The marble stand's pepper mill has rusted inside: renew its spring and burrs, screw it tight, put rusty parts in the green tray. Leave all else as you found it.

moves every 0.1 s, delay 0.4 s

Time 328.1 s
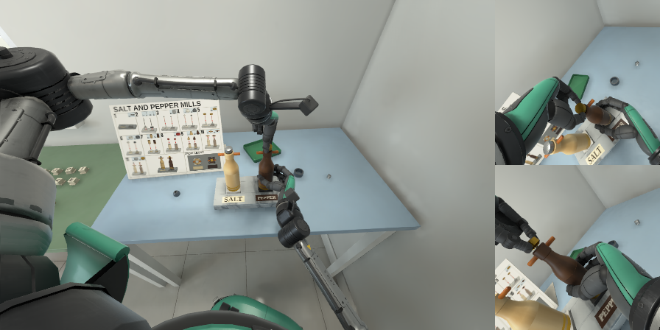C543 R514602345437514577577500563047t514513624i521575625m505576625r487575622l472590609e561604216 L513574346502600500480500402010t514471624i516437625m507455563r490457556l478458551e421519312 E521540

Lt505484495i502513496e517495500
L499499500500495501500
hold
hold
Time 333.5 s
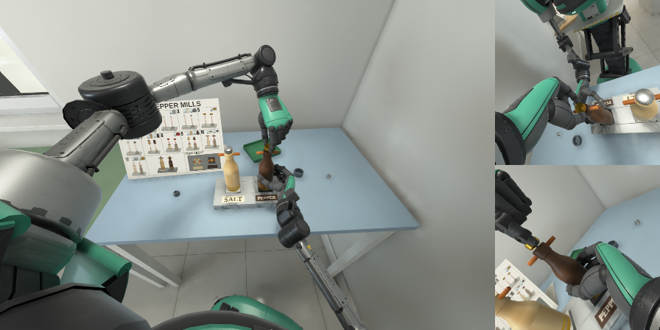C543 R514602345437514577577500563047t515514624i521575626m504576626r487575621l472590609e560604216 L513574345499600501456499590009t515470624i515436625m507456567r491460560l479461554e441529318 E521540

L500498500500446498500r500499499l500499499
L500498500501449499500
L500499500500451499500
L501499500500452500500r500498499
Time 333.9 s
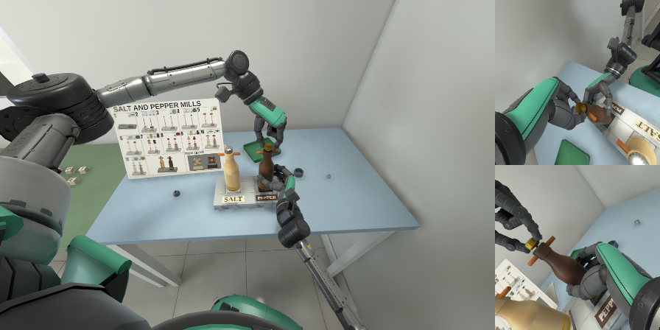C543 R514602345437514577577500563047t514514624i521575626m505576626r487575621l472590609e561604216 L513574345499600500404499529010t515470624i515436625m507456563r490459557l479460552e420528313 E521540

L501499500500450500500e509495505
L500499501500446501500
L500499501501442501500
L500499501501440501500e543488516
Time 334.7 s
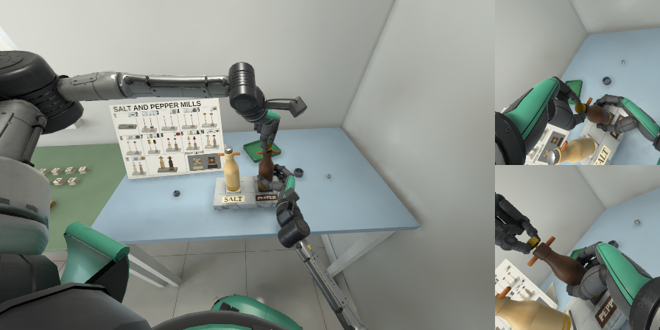C543 R514602345437514577577500563047t514514624i521575626m505576626r487575621l472590609e561604216 L513574346501600499460500408010t514470624i515436625m507455563r490457556l478459551e417520311 E521540

Rt501518497i500490498 L499499500500468502500e532495502
L499498500500484502500
L499498500500495501500
hold
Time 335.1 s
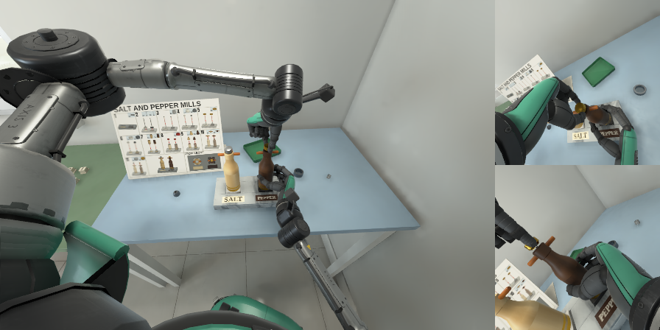C543 R514602345437514577577500563047t514514624i521575626m505576626r487575621l472590609e560604216 L512574346502600500539500408010t514470624i515436625m507455563r490457556l478459551e436515316 E521540

hold
L500499500500501500500t501491498i501507498
L500499500500504500500t500501500i500501500
L500499500500515500500i500499500
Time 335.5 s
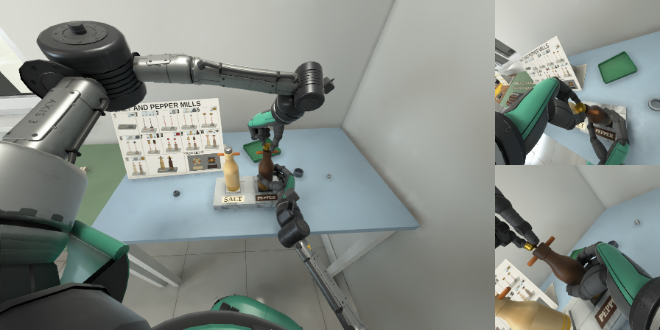C543 R514602345437514577577500563047t515514624i521575625m505576626r488575621l472590609e560604216 L512573346500600501563500423010t514470624i515436625m507455563r490457556l478459551e444514316 E521540

L500500500500528500500t500501500i500498500
L500500500500542500500t500501500i500498500e462497494
L499500499500553500500t500502500i500497500
L500499499500558500500t500502500
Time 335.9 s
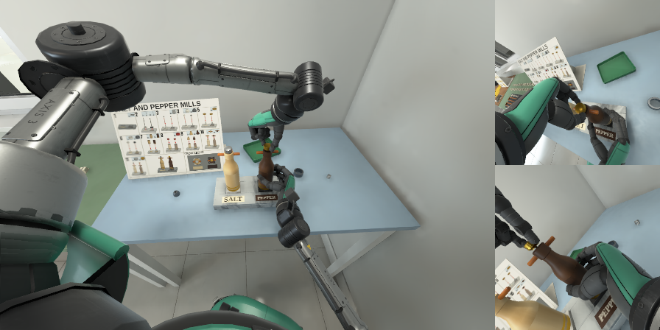C543 R514602345437514577577500563047t515514624i521575625m505576626r488575621l472590609e560604216 L512573346501600501560500420012t514472625i515435625m507455563r490457556l478459551e444514316 E521540

L500500499500559500500e451511486
L500500499500558499500t500501500i500499500m500501504r500501502l500501501
L500500499500557499500i500499500m500501507r500502506l500502505
L500499499500554499500m500501507r500501504l500501504
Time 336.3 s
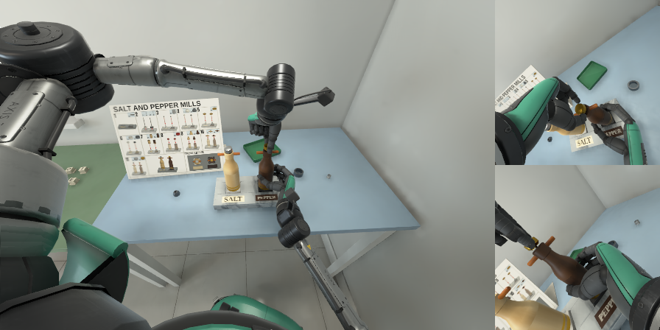C543 R514602345437514577577500563047t515514624i521575625m505576626r488575621l472590609e560604216 L512573346500600500503500400016t515475625i515433625m507455563r490457556l478459551e431514314 E521540

L501499500500550498500i500499500m499500506r500503504l501501506e487511496
L501499501500548498500m499500502r500502504
L501499501500547499500m500500502l501501504
L500500500500548499500m500500502r500500502l500500502
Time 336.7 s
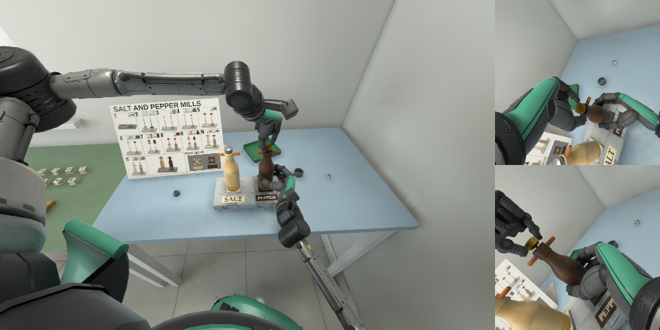C543 R514602345437514577577500563047t515514624i521575625m505576626r488575621l472590609e561604216 L513574346499600500431499428017t514476625i515431625m507457568r490458560l478460554e414519309 E521540

L500500499499551500500r500500502
L500500499499556500500
L501500499499559500500m500499501r500499501
L501500499500559500500e551505516
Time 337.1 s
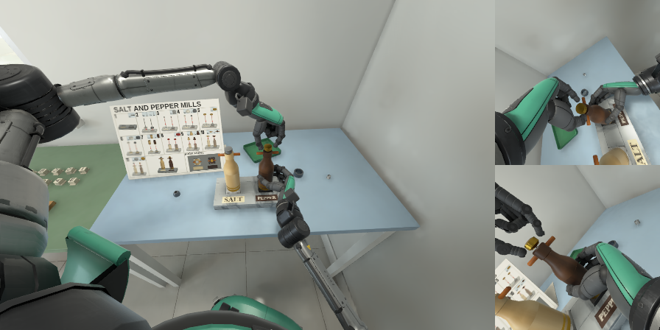C543 R514602345437514577577500563047t515514624i521575625m505576626r488575621l472590609e560604216 L513574346499600501401500486017t514476625i515430625m506457572r490460564l479461559e412524309 E521540

L501500499500559500500
L500499499500559501500
L500499499500552501500e553497504
L500500499500541501500
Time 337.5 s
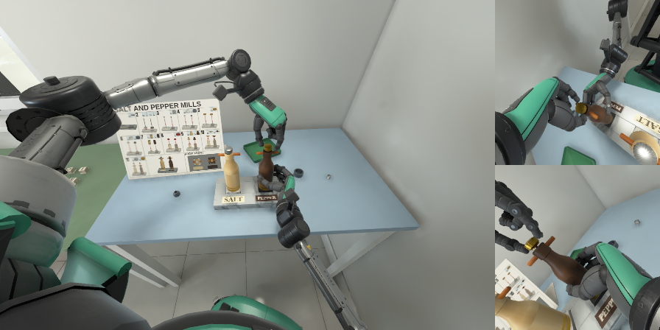C543 R514602345437514577577500563047t515514624i521575625m505576626r488575621l472590609e560604216 L513574346500600501419500559018t514476625i515430625m506457574r490460566l479461560e424530315 E521540

L499499499500524502500
L499500499500510502500
hold
hold
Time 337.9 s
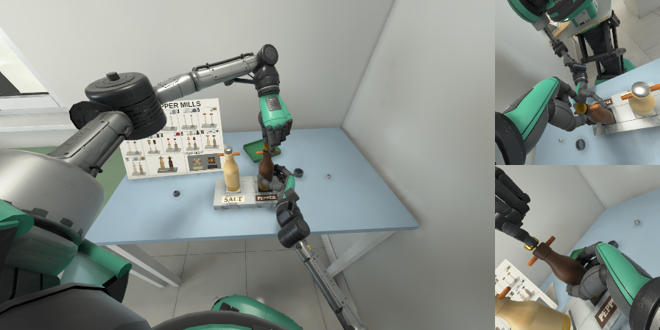C543 R514602345437514577577500563047t515514624i521575625m505576626r488575621l472590609e560605216 L513574345502600501482500598018t514476625i515430625m506456574r490460566l479461560e446530318 E521540

Rt502518497m500494498 Lt501497500i500501500
Lt501494500i500504500
hold
Lt500499500i500504500
Li500504500
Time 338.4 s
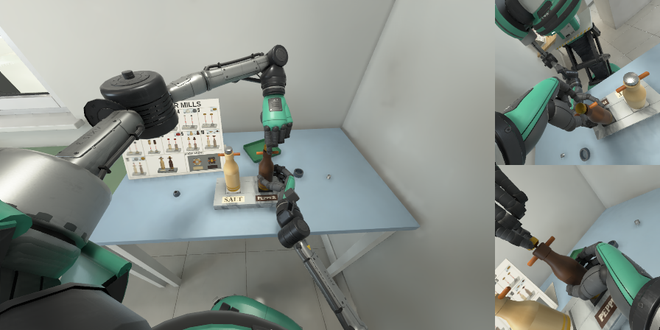C543 R514602345437514577577500563047t515514624i521575625m505576626r488575621l472590609e560604216 L513574345501600500496500600018t514476625i515430625m506456574r490460566l479461560e452529318 E521540

Li500504500
Lt500498499i499500500
Lt501492498i501505499m500500499
Lt501486497i502510497m500500497r500500497l501500497
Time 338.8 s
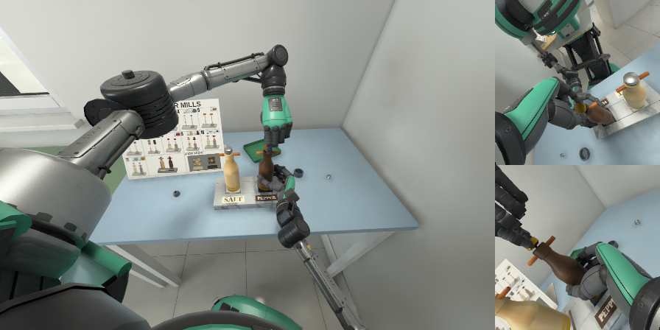C543 R514602345437514577577500563047t515514624i521575625m505575625r488575621l472590609e560604216 L512574345500600500496500600013t515472625i515434625m506456574r490460566l479461560e452529318 E521540

Lt501482495i502515495
L500499499500499500500t501484495m500500497r500500497
L500499499500488500500t501483495i502515495m500500497r500500497l501500497
L500498500500474500500m500500497e475500500
L500497500500458499500m500500497r500500497l500500498
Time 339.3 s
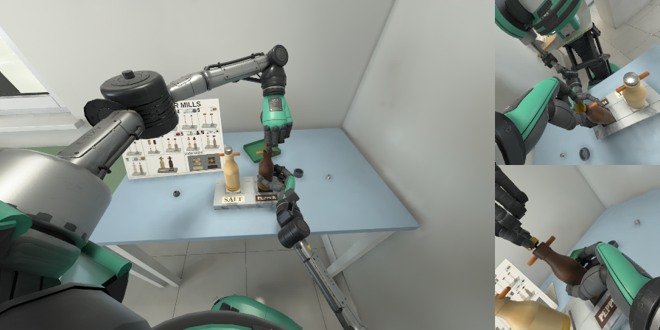C543 R514602345437514577577500563047t515513624i521575625m505575625r488575621l472590609e560604216 L513574345500600500496500600010t515471624i516436625m506456572r490460564l479461558e452529318 E521540

L501497500500448499500m500500497r500500497l500500498e447499495
L501497500500442499500
L501497500500440499500m500500497r499499498l500499498
L501497500500440499500e446493482
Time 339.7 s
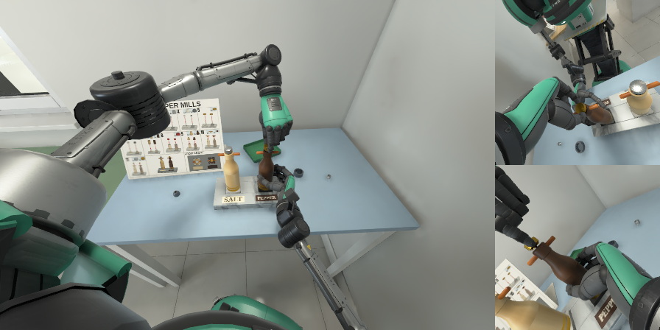C543 R514602345437514577577500563047t515513624i521575625m505575625r488575621l472590609e560604216 L512574345500600500473499596010t514471624i515437625m507456569r491460561l480461555e448529318 E521540

L500497500500441499500
L501497500500445498500m500499498r500499499l500499499
Rt500518497m500495499 L501497500500448498500
L501497500500451499500e485483491
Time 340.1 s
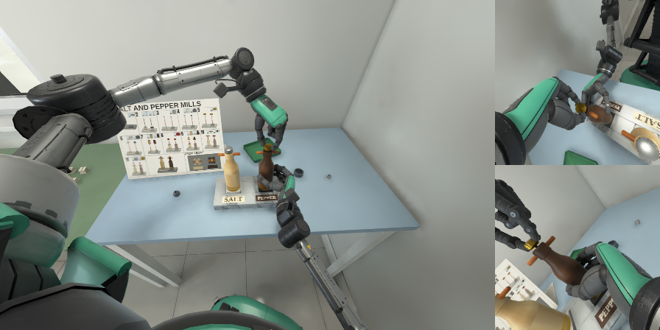C543 R514602345437514577577500563047t515513624i521575625m505575625r488575621l472590609e561604216 L513573345499600501412499547010t514471624i515437625m507456565r490459558l479460552e427529315 E521540

L501498500500452500500t503483495i502514496r500499499l500499499
L501498500500451500500
L500498500500447500500e513496507
L500498501500443500500
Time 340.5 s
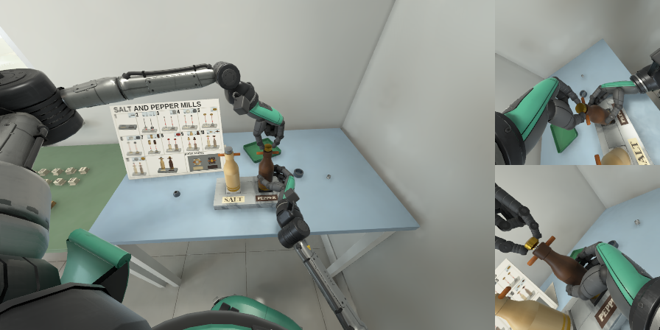C543 R514602345437514577577500563047t515513624i521575625m505575625r488575621l472590609e561604216 L513574346500600500403500474010t514471624i515437625m507455563r490458557l478459551e412525309 E521540

L500498501500441500500
L500498501500440501500e547487516
L500498501500440502500e556483514
L500498501500441502500
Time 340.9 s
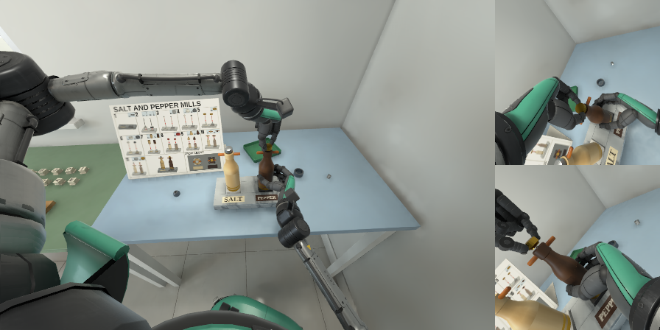C543 R514602345437514577577500563047t515513624i521575625m504576625r488575621l472590609e561604216 L513573346501600500443500418010t514471624i515436625m507455563r490458556l478458551e413520308 E521540

L499499500500449502500e547493507
L499501499499460502500e537494503
L499500500499476501500
hold
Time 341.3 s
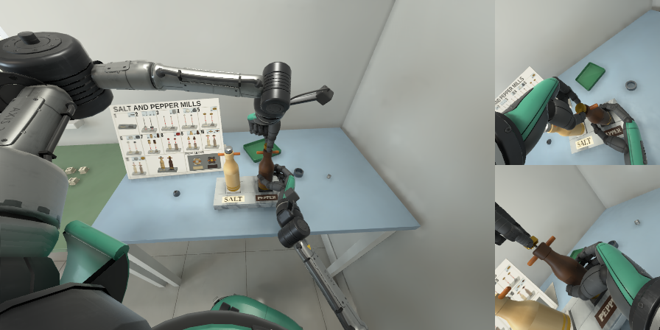C543 R514602345437514577577500563047t515513624i521575625m504576625r488575621l472590609e561605216 L513572346502600501520500402010t514471624i515437625m507455563r490458556l478458551e429516314 E521540

hold
hold
L500500499500500501500
hold
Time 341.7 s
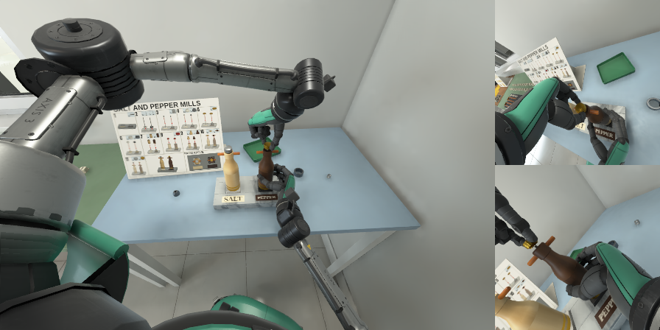C543 R514601345437514577577500563047t515513624i521575625m504576625r488575621l472590609e560604216 L512572346502600501563500422010t514471624i515436625m507455563r490458556l478458551e443513316 E521540

L500498500e501496499
L499496500e502492498
L499494500e502489497
L499495500e501490497
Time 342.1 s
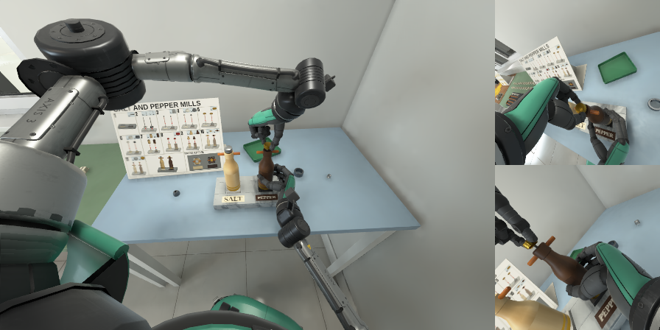C543 R514601345437514577577500563047t515513624i521575625m504576625r488575621l472590609e561604216 L512572346501600501563500422010t514471624i515437625m507455563r490458556l478458551e444514316 E521540

L500497500e501494498
Lt503484495r500499500
L500499500
hold
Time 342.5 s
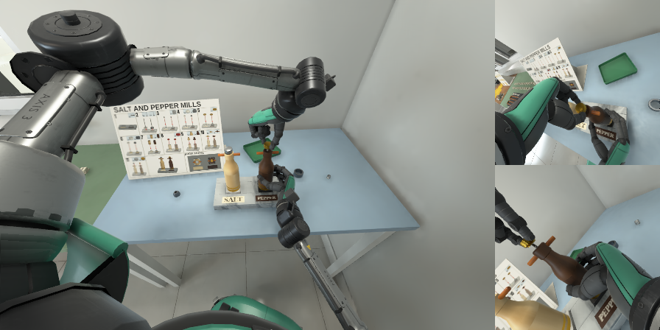C543 R514602345437514577577500563047t515513624i521575625m504576625r488575621l472590609e560604216 L512572346500600501563500422010t515471624i515436625m507455563r490458556l478458551e445511315 E521540

hold
L499490499
R500499500 L498479497e499486495
R500494500 L493469490e492473489
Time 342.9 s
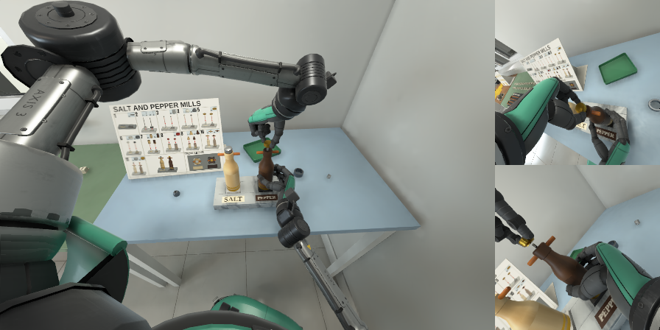C543 R514602345437514577577500563047t515513624i521575625m504576625r488575621l472590609e560604216 L512571346500600501563500422010t515470624i515436625m507455563r490457556l478458551e445510315 E521540

R500487499 L487466480e486466484
R500478499 L477466471500501500500e476465480
R500471500 L469471466499502500500e467470478
R500463500 L460483466499503500500e458485481
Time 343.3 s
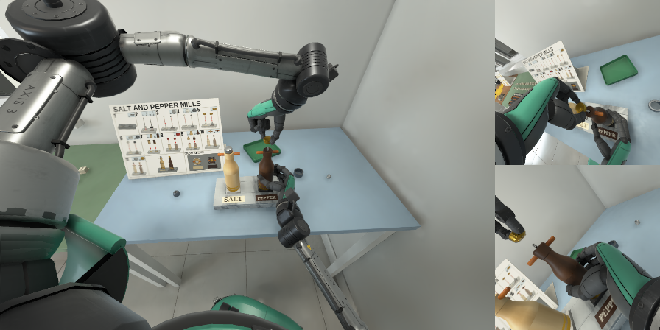C543 R514602345437514577577500563047t515513624i521575625m504576625r488575621l472590609e561604216 L512565345500600501563500422010t516470624i515436625m507455563r490457556l478458551e444507314 E521540

R500460500 L454497470499503501500e453500485
R499457500 L452514479499502501500e452512489
R500457501 L453527487499502501500e453520490
R500457501 L457537494499502500500e456527491
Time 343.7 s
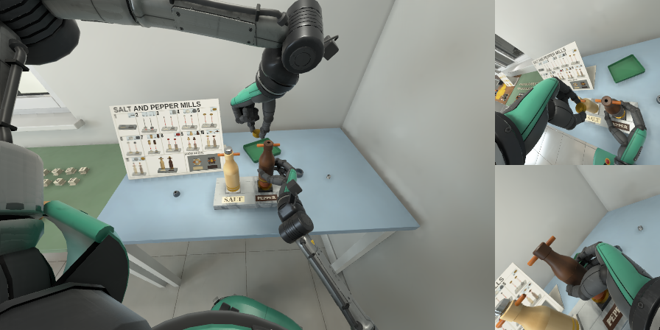C543 R514593345437514577577500563047t515513624i521575625m504576625r488575621l472590609e563604218 L502553334501600501562500421010t516470624i515436625m507455563r490457556l478458551e435495307 E521540

R500457501e511490523 L461542500499503500500e461532492
R500456500e515486526 L465545504e466536493
R501457500e518482529 L467547506500502501500
R502458500e517480529 L469548508e472539490
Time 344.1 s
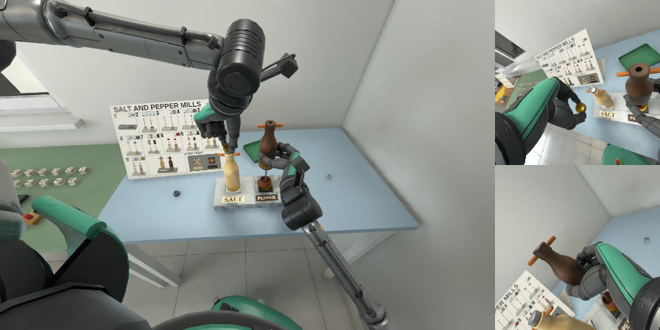C543 R514576345437514577577500563047t515513624i521575625m504576625r488575621l472590609e567601225 L483560326501600501559500419010t516470624i515436625m507455563r490457556l478458551e416498301 E521540

R504458501e512481526 L471547509501502500500e473543487
R514467502501501501500e510486516 L470548509t501485496i503515495e474544483
R524477504501502500500e508494505 L470549509500502500500e477539480
R537488504500503500500 L472549509e482531480
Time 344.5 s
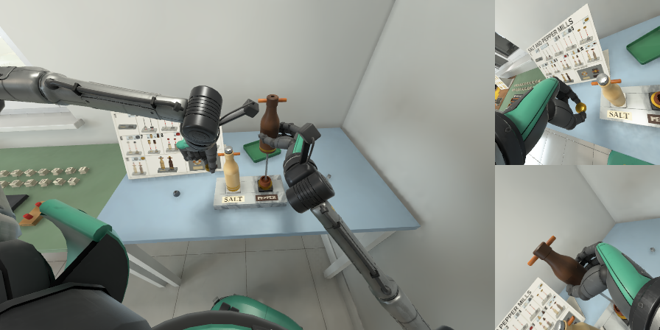C543 R514559345437514577577500563047t515513624i521575625m504576625r488575621l472590609e572596235 L469578328501600500556500417010t516470624i515436625m507455563r490457556l478458551e401511298 E521540

R545493503500503500500 L475550509501501500500e489523485
R550497500500504500500 L481552506501501500500e495516493
R550498497500504500500 L487551504e502512502
R548497493501504500500 L494542502e506509508
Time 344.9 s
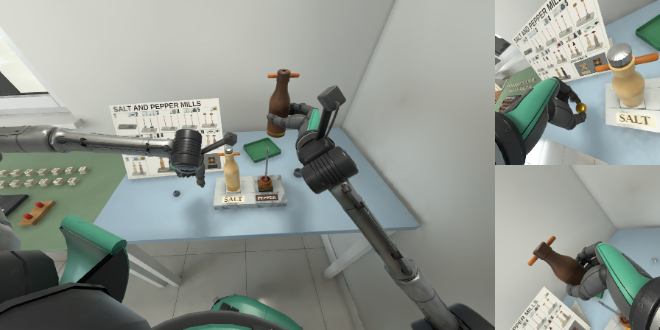C543 R521547346439514578578500562047t515513624i521575625m504576625r488575621l472590609e577591241 L457598332501600499554499416010t515471624i516437625m507455563r490457556l478458551e391528291 E521540

R547497489500504500500 L498530501501500500500e507509508
R546497485500504500500 L500516501e505507505
R546497482500504500500
R544498479500504500500
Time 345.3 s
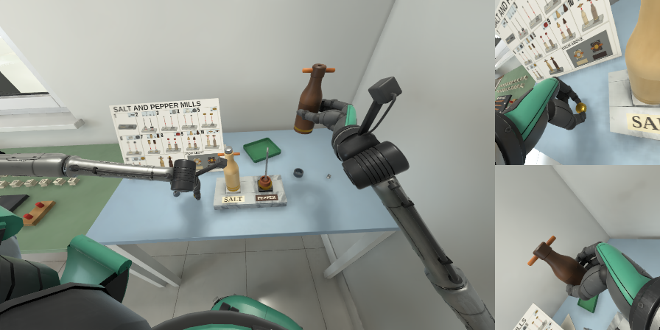C543 R540546346443514581581500558047t515513624i521575625m504576625r488575621l472590609e586589236 L450619334500600500553500415010t515471624i516437625m507455563r490457556l478458551e388535288 E521540

R543497477500504500500
R541497475500504500500
R540497473500504500500e521485459
R539497471500504500500e520481456
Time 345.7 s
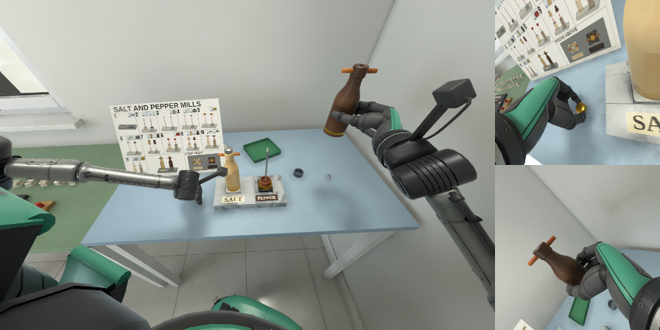C543 R559545340447514584585500553047t515513624i521575625m504576625r488575621l472590609e597586225 L450625335500600500553500415010t515471624i516437625m507455563r490457556l478458551e390538290 E521540

R539497470500504500500e517479454
R537497469500504500500e513478453 Lt503484496
R536497468500503500500e508478452
R534497468500503500500e501481452
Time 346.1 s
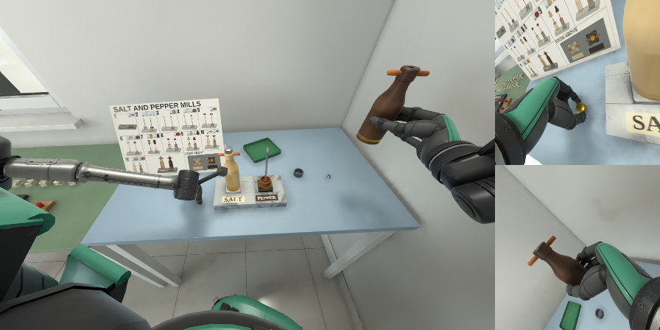C543 R576544330452514587587500548047t515513624i521575625m504576625r488575621l472590609e605582210 L450625335501600500553500415010t515471624i516437625m507455563r490457556l478458551e390538290 E521540

R534498468500503500500
R529498472500503500500
R523499479500503500500 L500500499
R513499489
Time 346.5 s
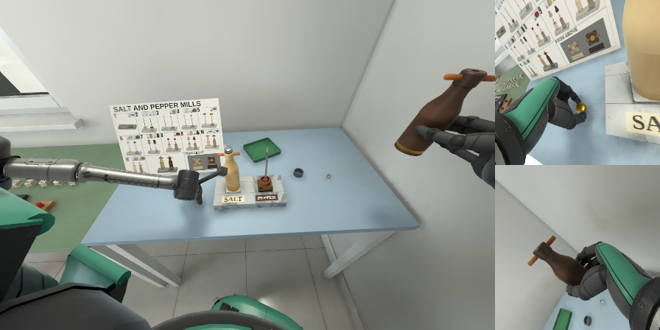C543 R592543317456514589590500544047t515513624i521575625m504576625r488575621l472590609e610573191 L450625335500600500553500415010t516471625i516437625m507455563r490457556l478458551e390538290 E521540

hold
hold
hold
R501499499
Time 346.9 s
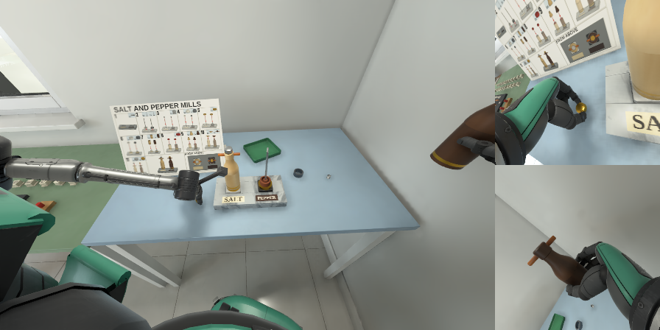C543 R603543307460514591591500541047t515513624i521575625m504576625r488575621l472590609e607569176 L450625335501600501553500415010t516471625i516437625m507455563r490457556l478458551e390538291 E521540

hold
hold
L500501500
Rt502518498 L500503500
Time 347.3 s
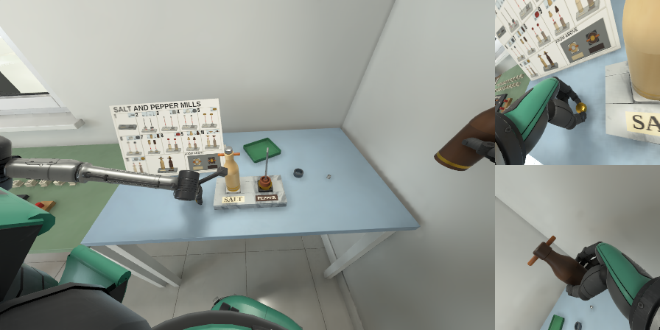C543 R603543307460514591591500540047t515513624i521575625m504576625r488575621l472590609e606570175 L450625335500600500553500415010t516471625i516437625m507455563r490457556l478458551e390538290 E521540

L500505500
L500506500
L500506500
L500499500
hold
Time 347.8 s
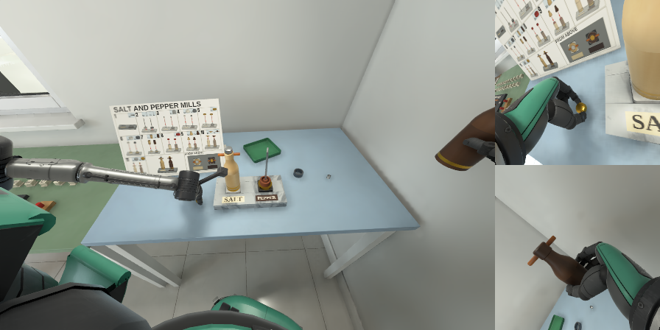C543 R603543307460514591592500540047t515513624i521575625m504576625r488575621l472590609e606570175 L450625335500600500553500415010t516471625i516437625m507455563r490457556l478458551e390538291 E521540

hold
hold
hold
hold
